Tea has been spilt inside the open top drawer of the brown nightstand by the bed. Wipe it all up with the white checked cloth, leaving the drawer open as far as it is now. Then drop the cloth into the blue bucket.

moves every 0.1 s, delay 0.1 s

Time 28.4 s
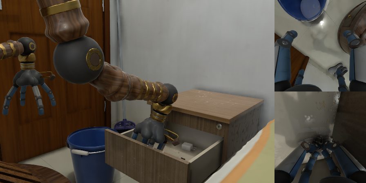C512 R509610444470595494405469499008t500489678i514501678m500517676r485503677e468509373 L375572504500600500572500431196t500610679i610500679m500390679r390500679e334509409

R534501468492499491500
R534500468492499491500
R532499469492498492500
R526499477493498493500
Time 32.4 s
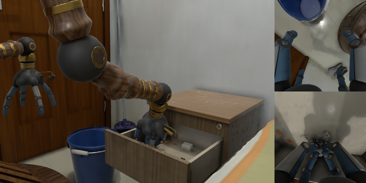C512 R514610479486594532401487496008t500489678i514501679m501517676r486503677e469508376 L375572504500600500572500431196t500610679i610500679m500390679r390500679e334509409

R493500484492499501500
R492499478489499501500
R491499476487499502500
R491500475487499502500
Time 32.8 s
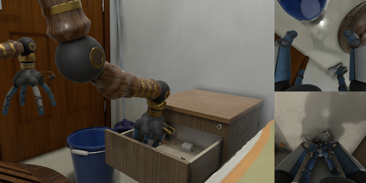C512 R510610470484597517401484496008t500489678i514501679m501517676r486503677e468508375 L375572504500600500572500431196t500610679i610500679m500390679r390500679e334509409

R491500475487499501500
R490500475486499501500
R490501475486499502500
R491501476486498502500
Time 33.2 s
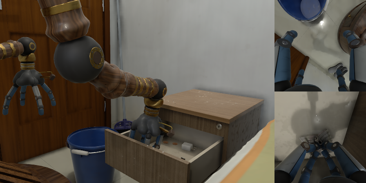C512 R506610459482598498402482498008t500489678i513501678m501517676r486503677e467508376 L375572504500600500572500431196t500610679i610500679m500390679r390500679e334509409

R491501478487498501500
R491501484491499502500
R491501491495500504500
R490501499501501507500
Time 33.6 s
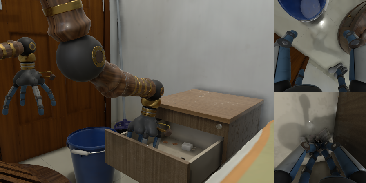C512 R503610452480597485402480499008t500489678i513501678m501517676r486503677e468508377 L375572504500600500572500431196t500610679i610500679m500390679r390500679e334509409

R488501505506501509500
R487501509509502510500
R487500511509502510500
R489500512509502510500
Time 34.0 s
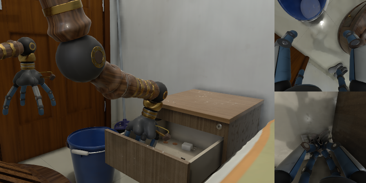C512 R497610455466594495406466499008t500489678i513501678m501517676r486503677e468508376 L375572504500600500572500431196t500610679i610500679m500390679r390500679e334509409

R493500514509502509500
R501499515509501503500
R508499517509501497500
R515499519509502493500
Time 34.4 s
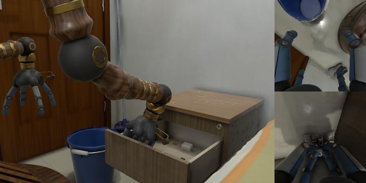C512 R496610462462592508408462496008t500489678i513501678m501517676r486503677e469508376 L375572504500600500572500431196t500610679i610500679m500390679r390500679e334509409

R521498522510503491500
R522499522510503490500
R521499521510502490500
R518499519508502492500
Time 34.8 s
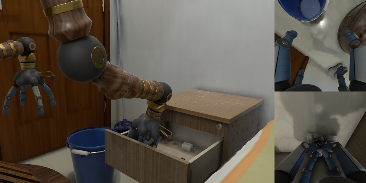C512 R506610472475594522403476495008t500489678i513501678m501517676r486503677e468508376 L375572504500600500572500431196t500610679i610500679m500390679r390500679e334509409

R515500515507502494500
R509500508504501496500
hold
hold
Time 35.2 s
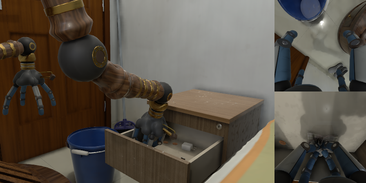C512 R511610476481594527402482495008t500489678i513501678m501517676r486503677e469508376 L375572504500600500572500431196t500610679i610500679m500390679r390500679e334509409

hold
hold
hold
hold
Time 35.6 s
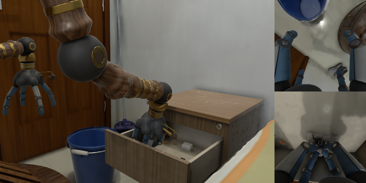C512 R511610476481594527402482495008t500489678i513501678m501517676r486503677e469508376 L375572504500600500572500431196t500610679i610500679m500390679r390500679e334509409

hold
hold
hold
hold
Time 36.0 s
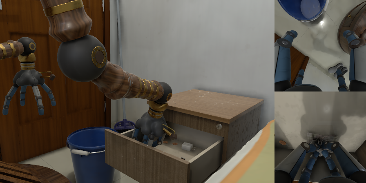C512 R511610476481594527402482495008t500489678i513501678m501517676r486503677e469508376 L375572504500600500572500431196t500610679i610500679m500390679r390500679e334509409

hold
hold
hold
hold
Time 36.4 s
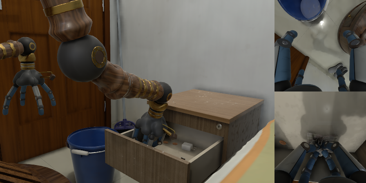C512 R511610476481594527402482495008t500489678i513501678m501517676r486503677e469508376 L375572504500600500572500431196t500610679i610500679m500390679r390500679e334509409

hold
hold
hold
hold
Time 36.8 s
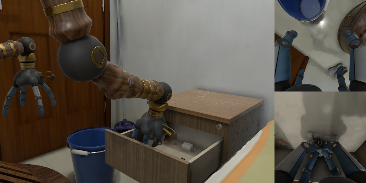C512 R511610476481594527402482495008t500489678i513501678m501517676r486503677e469508376 L375572504500600500572500431196t500610679i610500679m500390679r390500679e334509409

hold
hold
hold
hold
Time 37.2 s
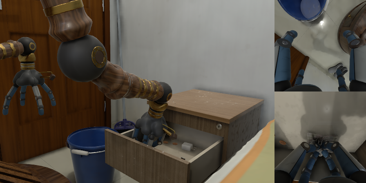C512 R511610476481594527402482495008t500489678i513501678m501517676r486503677e469508376 L375572504500600500572500431196t500610679i610500679m500390679r390500679e334509409

hold
hold
hold
hold
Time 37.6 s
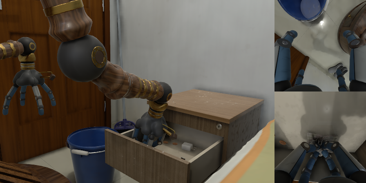C512 R511610476481594527402482495008t500489678i513501678m501517676r486503677e469508376 L375572504500600500572500431196t500610679i610500679m500390679r390500679e334509409

hold
hold
hold
hold
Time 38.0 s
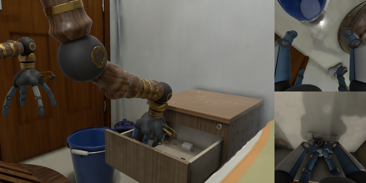C512 R511610476481594527402482495008t500489678i513501678m501517676r486503677e469508376 L375572504500600500572500431196t500610679i610500679m500390679r390500679e334509409

hold
hold
hold
hold
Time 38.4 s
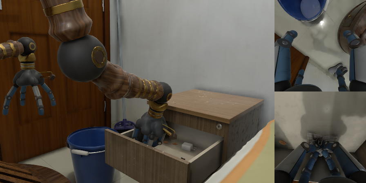C512 R511610476481594527402482495008t500489678i513501678m501517676r486503677e469508376 L375572504500600500572500431196t500610679i610500679m500390679r390500679e334509409

hold
hold
hold
hold
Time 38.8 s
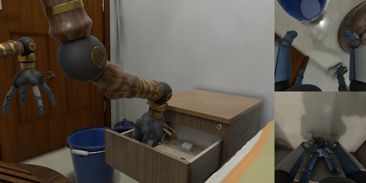C512 R511610476481594527402482495008t500489678i513501678m501517676r486503677e469508376 L375572504500600500572500431196t500610679i610500679m500390679r390500679e334509409

hold
hold
hold
hold
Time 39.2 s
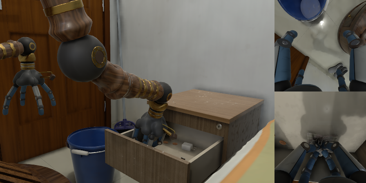C512 R511610476481594527402482495008t500489678i513501678m501517676r486503677e469508376 L375572504500600500572500431196t500610679i610500679m500390679r390500679e334509409

hold
R500491499501499499500
R500479499
R501467499500498499500
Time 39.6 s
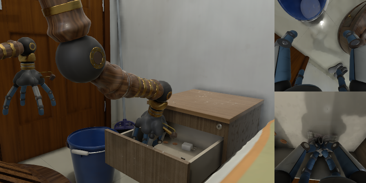C512 R511606476482594528402483494008t500489678i514501678m501517676r486503677e467509374 L375572504500600500572500431196t500610679i610500679m500390679r390500679e334509409

R501459499500496498500
R498453501501495497500
R493451504500495498500
R485455510500493497500
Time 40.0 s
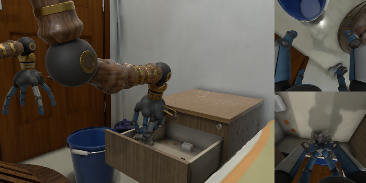C512 R510586476484595527402487488008t500489678i514501678m500517676r486503677e463510371 L375572504500600500572500431196t500610679i610500679m500390679r390500679e334509409

R477461517500491496500
R468470523500490495500
R464479527501489494500
R460487529501489495500
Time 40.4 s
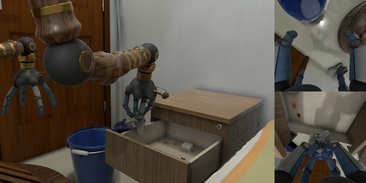C512 R497573486488596526404495473008t500489678i514501679m500517676r486503677e462510373 L375572504500600500572500431196t500610679i610500679m500390679r390500679e334509409

R459493530501489495500
R459499529501490495500
R459502529501490495500
R459508529502490495500
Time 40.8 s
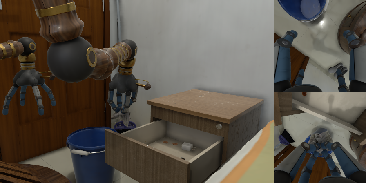C512 R479572499492597524409503459008t500489678i514501679m500517676r486503677e462508381 L375572504500600500572500431196t500610679i610500679m500390679r390500679e334509409

R461512529502490495500
R462517526501490495500
R464520526502490495500
R464522526502490495500
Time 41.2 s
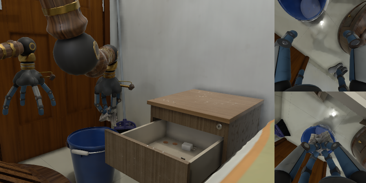C512 R462580512496597524417510445008t500489678i514501679m500517676r486503677e462505391 L375572504500600500572500431196t500610679i610500679m500390679r390500679e334509409

R465523525502491495500
R467522523502491496500
R471519520501492497500
R478514515501494497500
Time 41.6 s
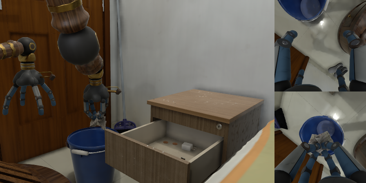C512 R449589522499597525425516436008t500489678i514501679m500516676r486503677e461500401 L375572504500600500572500431196t500610679i610500679m500390679r390500679e334509409

R486509510502496498500
R493504505
hold
hold
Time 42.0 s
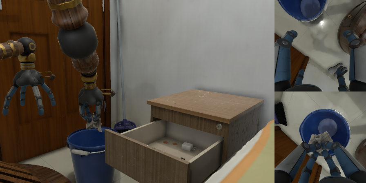C512 R444592526500597526428518433007t500490678i514501679m500516676r486503677e458497408 L375572504500600500572500431196t500610679i610500679m500390679r390500679e334509409

R501499499
hold
hold
hold
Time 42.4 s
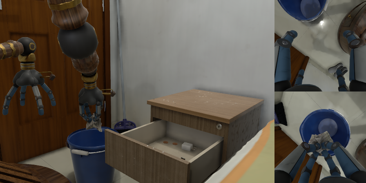C512 R444592526500597526428518433007t500490678i514501679m500516676r486503677e459497408 L374572504500600500572500431196t500610679i610500679m500390679r390500679e334509409

R501498499
hold
hold
hold
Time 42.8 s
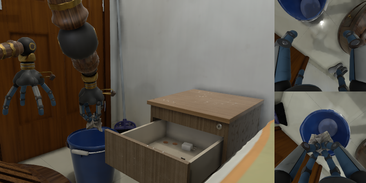C512 R444592526500597526428518433007t500489678i514501679m500516676r486503677e459497408 L375572504500600500572500431196t500610679i610500679m500390679r390500679e334509409

hold
hold
R500498500t500525482i463499471m500469478r534497475
R500497500t500507492i481499485m500486489r516497487
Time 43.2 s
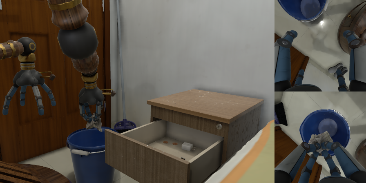C512 R444592526500597526428518433007t500489678i514501679m500516676r486503677e459497408 L375572504500600500572500431196t500610679i610500679m500390679r390500679e334509409

Rt500482500i516499498m500517500r483497499
Rt500464501i538500500m499537503r467498501
Rt500458502i543500502m499541505r459499504
Rt500472501i530500502m500527503
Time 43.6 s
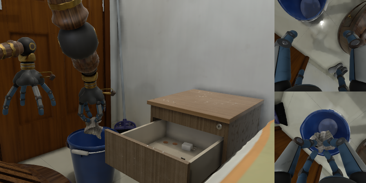C512 R444592526500597526428518433070t500456679i544500678m500545678r458500678e459497408 L375572504500600500572500431196t500610679i610500679m500390679r390500679e334509409

Rt500489500i512500501m500510501r487500501
Ri502500500m500501500
hold
Ri499500500
